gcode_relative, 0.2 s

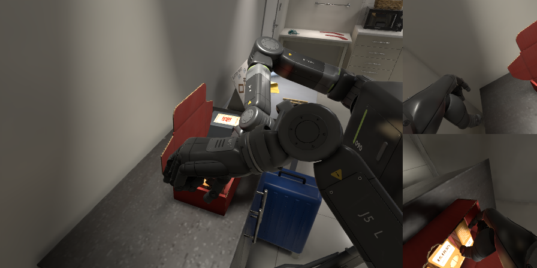R 482 0 63, 47 -41 -78, 33 90 -28, 29, tips 15 15 125, 16 75 126, 6 44 65, -10 42 58, -22 41 51. L 522 245 271, 34 -7 -94, -92 19 -35, 41, tips 15 -8 125, 15 -85 126, 6 -44 74, -10 -40 66, -22 -39 60. Base. Camera 489 569 587, 3 -84 -54, -100 -5 2

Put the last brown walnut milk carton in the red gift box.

T1 G91 G1 X-3.3 Y1.6 Z24.6 A0.0 B0.0 C0.0 S31.7
T1 M100 (thumb) 0.8 1.0 -1.0
T1 M100 (index) 0.1 1.8 -1.0
T1 M100 (middle) 0.0 0.0 2.6
T1 M100 (ring) 0.1 -0.3 4.5
T1 M100 (little) -0.7 -0.9 4.0
T2 G91 G1 X0.0 Y0.0 Z0.0 A0.0 B0.0 C0.0 S41.2
